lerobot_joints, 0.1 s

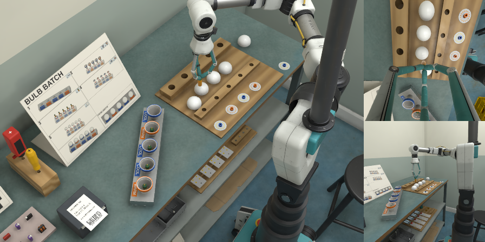R joints 101 51 -89 102 -85 95 81, 509 -191 130, -1 0 -100, -87 50 0, 2, tips 0 -8 199, 4 2 198, -9 5 199. Torso joints 294. Base. Camera -160 900 1488, 35 -50 -79, -82 -57 0
{"j1.pos": 101.1, "j2.pos": 51.0, "j3.pos": -89.5, "j4.pos": 101.6, "j5.pos": -85.1, "j6.pos": 95.0, "j7.pos": 80.6, "grip.pos": 1, "thumb_x.pos": 0.0, "thumb_y.pos": -8.1, "thumb_z.pos": 198.9, "index_x.pos": 3.9, "index_y.pos": 2.2, "index_z.pos": 198.3, "middle_x.pos": -8.6, "middle_y.pos": 5.3, "middle_z.pos": 199.3, "t1.pos": 294.3, "forward.pos": 0.0, "left.pos": 0.0, "turn_left.pos": 0.0}

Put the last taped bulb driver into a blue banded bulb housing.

{"j1.pos": 100.9, "j2.pos": 41.1, "j3.pos": -88.7, "j4.pos": 96.1, "j5.pos": -84.9, "j6.pos": 95.1, "j7.pos": 80.5, "grip.pos": 0, "thumb_x.pos": 0.0, "thumb_y.pos": -5.2, "thumb_z.pos": 197.9, "index_x.pos": 0.2, "index_y.pos": -0.2, "index_z.pos": 196.7, "middle_x.pos": -3.6, "middle_y.pos": 2.3, "middle_z.pos": 197.2, "t1.pos": 294.3, "forward.pos": 0.0, "left.pos": -0.1, "turn_left.pos": 0.0}
